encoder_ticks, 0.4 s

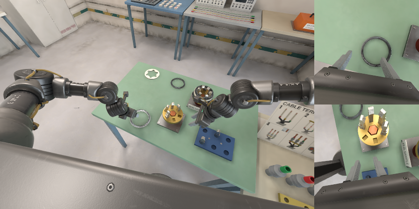R joints 88 30 -119 113 -38 -13 -91, 465 -111 161, 10 38 -92, 97 -26 0, 38. L joints 67 41 -101 113 -58 -48 -41, 485 249 95, 42 -1 -91, -18 -98 -7, 84. Torso joints 923. Base. Camera 121 14 758, 56 11 -82, 19 -98 0
3054,2390,690,3331,1613,1896,1016,38,2805,2518,901,3329,1392,1499,1576,84,923,0,0,2048

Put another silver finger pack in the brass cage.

2991,2530,652,3386,1672,1852,879,38,2804,2520,901,3329,1395,1500,1573,84,923,0,0,2048
